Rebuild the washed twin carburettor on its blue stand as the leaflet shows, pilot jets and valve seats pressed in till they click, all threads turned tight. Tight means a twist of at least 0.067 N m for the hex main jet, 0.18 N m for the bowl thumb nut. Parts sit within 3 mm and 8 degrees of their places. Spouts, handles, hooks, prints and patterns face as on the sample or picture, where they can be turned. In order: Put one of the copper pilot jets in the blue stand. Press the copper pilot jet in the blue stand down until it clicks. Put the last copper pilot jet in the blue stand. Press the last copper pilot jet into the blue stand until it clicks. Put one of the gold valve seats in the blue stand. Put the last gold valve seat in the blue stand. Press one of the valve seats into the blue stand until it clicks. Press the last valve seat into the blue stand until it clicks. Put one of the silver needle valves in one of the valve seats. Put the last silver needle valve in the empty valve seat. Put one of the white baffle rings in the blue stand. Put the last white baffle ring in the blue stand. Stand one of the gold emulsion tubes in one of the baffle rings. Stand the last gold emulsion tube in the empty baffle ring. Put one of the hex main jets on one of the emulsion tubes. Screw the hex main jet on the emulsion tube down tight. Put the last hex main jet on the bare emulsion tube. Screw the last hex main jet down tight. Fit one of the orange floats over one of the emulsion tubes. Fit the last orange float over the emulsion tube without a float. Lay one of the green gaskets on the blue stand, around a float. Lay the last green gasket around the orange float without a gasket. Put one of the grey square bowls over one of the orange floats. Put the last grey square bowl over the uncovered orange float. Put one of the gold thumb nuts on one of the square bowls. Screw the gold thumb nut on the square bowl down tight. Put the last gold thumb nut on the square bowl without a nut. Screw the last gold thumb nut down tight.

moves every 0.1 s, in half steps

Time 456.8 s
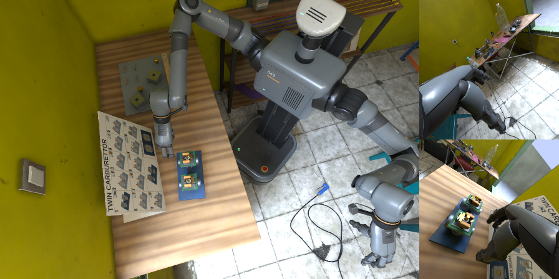C567 R447727341500600500493500400071t517504624i528592625m506591625r487541564e473646442 L614706245499600500483500598096t517513622i529394623m506393625r482393621e673704318

R403506583500530500500t500499500i500501500m500500499r500500502
R411508592500532500500t500497500i500499500m500501500
R419508598501532501500m500501500
R425508604501530501500
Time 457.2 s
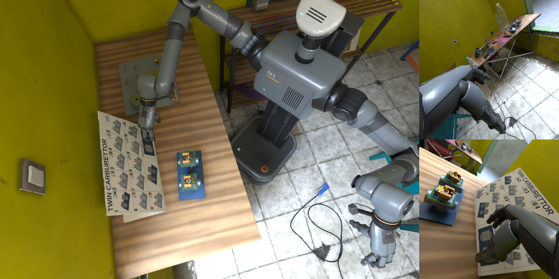C567 R429729361500600500470500405073t517502624i528591625m506592625r487540567e474650457 L614706245499600500483500598096t517513622i529394623m506393625r482393621e673704318

R432508608500530500500
R436510610500530500500
R439510610503530500500
R440510609503530500500e525550559
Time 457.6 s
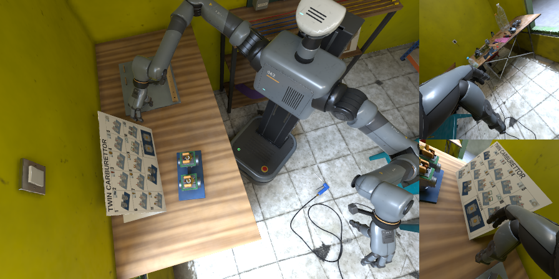C567 R415731385501600499449500414073t517502624i528591625m506592625r487540567e478663475 L614706245499600500483500598096t517513622i529394623m506393625r482393621e673704317

R439508610500530500500e527548552
R437510611500530500500e527552546
R440514603501528501500
R448520593503526500500
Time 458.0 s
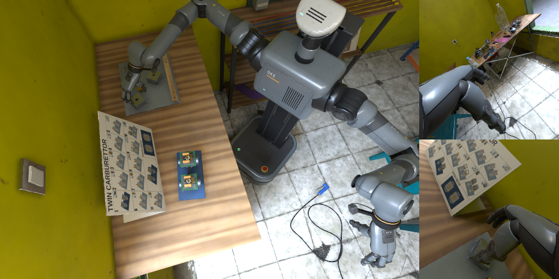C567 R402734409501600499431500427073t517502624i528591625m506592625r487540567e484674485 L614706246499600500483500598096t517513622i529394623m506393625r482393621e673704317

R467524558500516500500
R484526526500508500500
R494516508
hold
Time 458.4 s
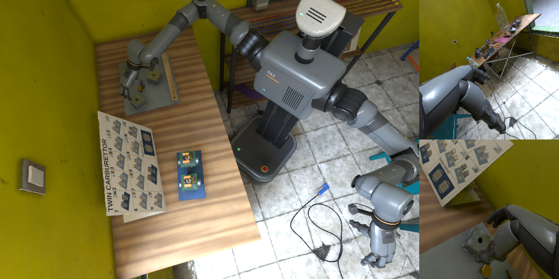C567 R398738415501600499427500432073t517502624i528591625m506592625r487540567e485676486 L614706245500600500483500598096t517513622i529394623m506393625r482393621e673704317

hold
hold
hold
Re503506503
R500500500e503528506
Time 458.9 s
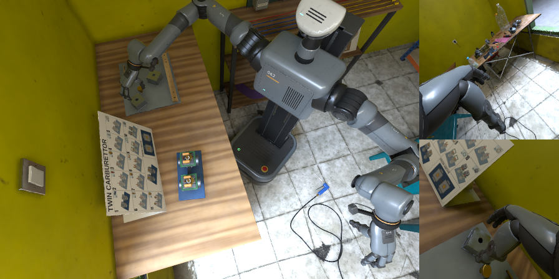C567 R399738415501600499427500432073t517502624i528591625m506592625r487540567e485676486 L614706245500600500483500598096t517513622i529394623m506393625r482393621e673704317

R500500503e503552509
Re504562504
Re503562500
Re500564494
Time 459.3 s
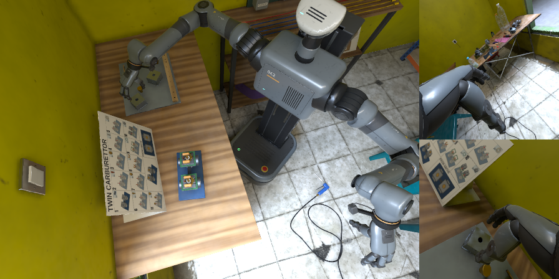C567 R399739415501600499427500431073t517502624i528591625m506592625r487540567e486688487 L614706246500600500483500598096t517513622i529394623m506393625r482393621e673704318

Re503566492
R500498500e500544492
Re499514496
hold
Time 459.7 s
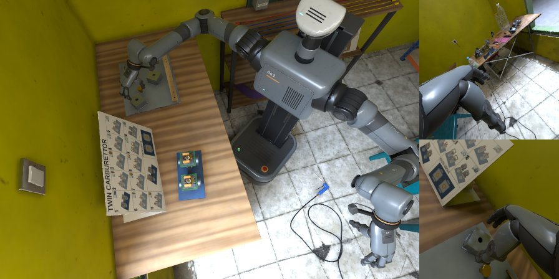C567 R399738415501600499427500431073t517502624i528591625m506592625r487540567e486698486 L614706245500600500483500598096t517513622i529394623m506393625r482393621e673704318

hold
hold
Re500512497
Re502536490
Re502550484
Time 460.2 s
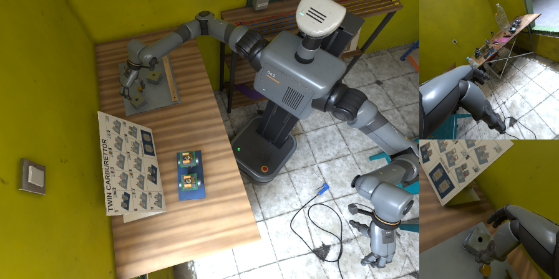C567 R399738415501600499427500431073t517502624i528591625m506592625r487540567e486701485 L614706245500600500483500598096t517513622i529394623m506393625r482393621e673704318

R500500500e502550482
Re500534486
hold
hold
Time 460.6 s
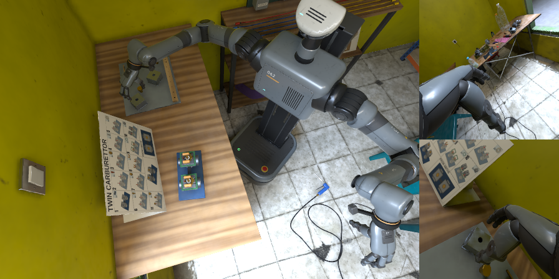C567 R399738415501600499427500431073t517502624i528591625m506592625r487540567e486708482 L614706245500600500483500598096t517513622i529394623m506393625r482393621e673704317

R493508498501502501500
R487518495
R483532494
R485544495
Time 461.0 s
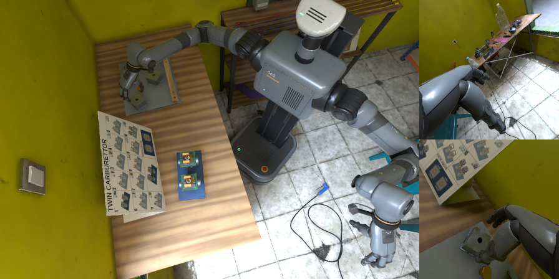C567 R396742414501600500427500432073t517502624i528591625m506592625r487540567e485709481 L614706245500600500483500598096t517513622i529394623m506393625r482393621e673704317

R492540497
R497528497
R500514500
hold
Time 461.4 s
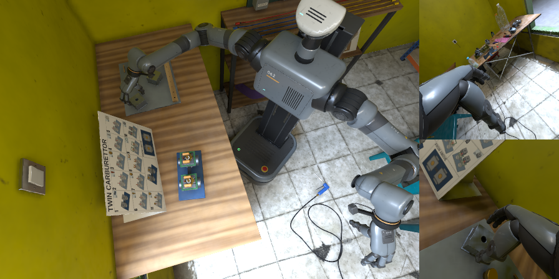C567 R395749413501600500427500432073t517502624i528591625m506592625r487540567e485711480 L614706245500600500483500598096t517513622i529394623m506393625r482393621e673704317

hold
hold
hold
R500510500
R501520499501498499500
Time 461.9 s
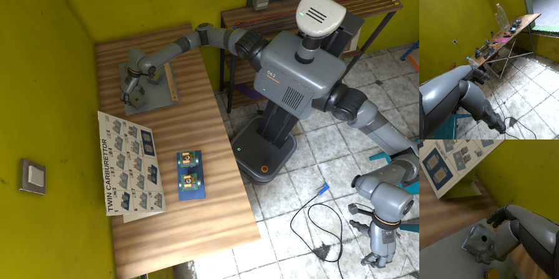C567 R395750413501600500427501432073t517502624i528591625m506592625r487540567e485711480 L614706245499600500483500598096t517513622i529394623m506393625r482393621e673704317

R500524497
R499524499
R500522500
R500516500
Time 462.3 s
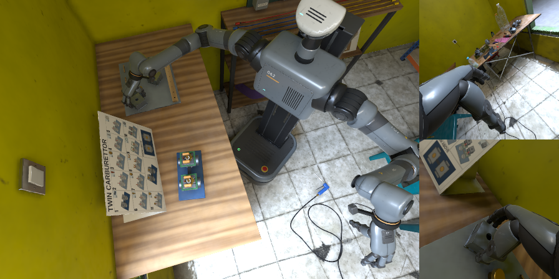C567 R395755413501600500427501431073t517502624i528591625m506592625r487540567e485713479 L614706245500600500483500598096t517513622i529394623m506393625r482393621e673704317

R500508500
hold
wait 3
Rt500503500i500497500m500495500
hold
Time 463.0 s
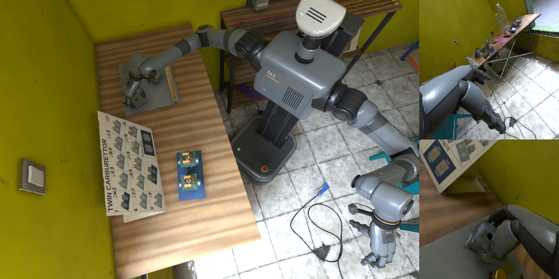C567 R395756413501600500427501431072t517502624i528590625m506591625r487540567e486713479 L614706245500600500483500598096t517513622i529394623m506393625r482393621e673704317

Ri500497500m500495500
Rt500503500i500497500m500495500
Ri500497500m500495500
Rt500503500i500497500m500495500
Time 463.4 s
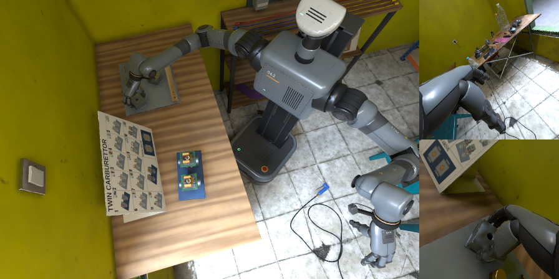C567 R395756413501600500427501431062t517506624i527586625m506583625r487540567e486713479 L614706245500600500483500598096t517513622i529394623m506393625r482393621e673704317

Rt500503500i500496500m500495500
Rt499498500i500496500m500500499
Ri500496500m500501500
Ri500496500
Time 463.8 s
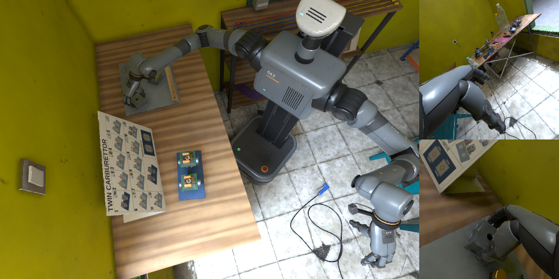C567 R395756413501600500427501431061t517504624i527582625m506583625r487540567e486713479 L614706245500600500483500598096t517513622i529394623m506393625r482393621e673704317

Ri500495499
Rt500503500i500499500m500498500r500500499
Rt501512500i500497500m500494499r500500497
Rt501519499i500494499m500491498
